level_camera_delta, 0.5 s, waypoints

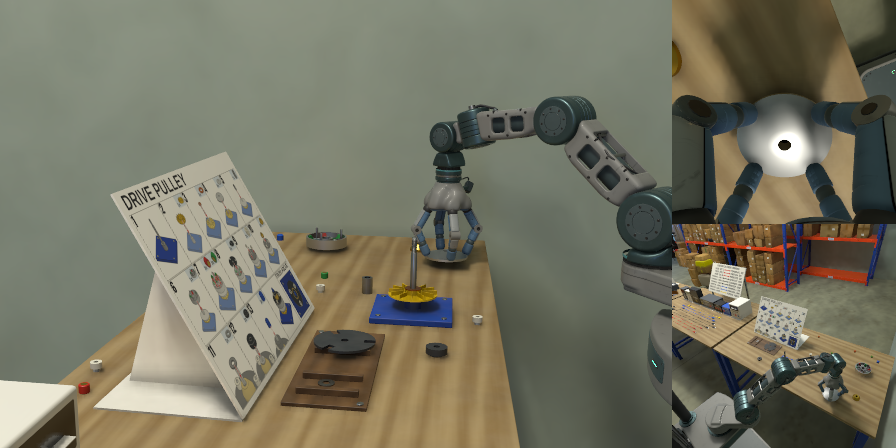R 260 433 1789, 0 100 0, 12 0 -99, 76, tips 0 -48 157, 49 0 157, 0 47 157, -46 0 157. Base. Camera 473, 0 21 98, 100 -1 0

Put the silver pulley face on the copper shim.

R455400356500500500485t500522494i466500489m500467489r533500489 B500500500
